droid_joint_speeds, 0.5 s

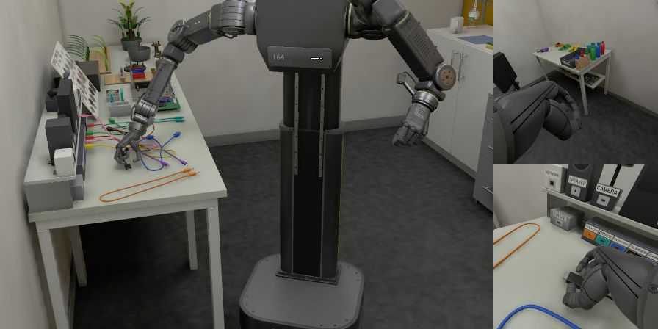R joints -65 51 19 85 29 6 78, 194 -574 17, 34 29 -90, 64 -76 0, 14, tips 15 21 91, 14 58 92, 5 37 57, -8 35 49, -18 33 45. L joints 119 -3 136 127 -63 -78 -111, 419 303 261, 4 -50 -87, -100 -9 0, 0, tips 14 -36 90, 16 -46 91, 5 -37 57, -8 -35 51, -18 -34 46. Torso joints 823. Base. Camera 1820 343 827, -87 -27 -41, -28 96 -3

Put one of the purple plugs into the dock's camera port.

[-0.02, -0.31, 0.33, 0.09, -2.13, 0.35, 1.63, 0.84, -0.002, 0.000, -0.002, 0.000, 0.000, 0.000, 0.000, -0.001, 0.006, 0.000, 0.000, 0.009, -0.001, 0.000, 0.004, 0.01, 0.00, 0.00, 0.00, -0.01, 0.00, 0.01, 1.00, 0.000, 0.000, 0.000, 0.000, 0.000, 0.000, 0.000, 0.000, 0.000, 0.000, 0.000, 0.000, 0.000, 0.000, 0.000, -0.003, 0.000, 0.000, 0.000]
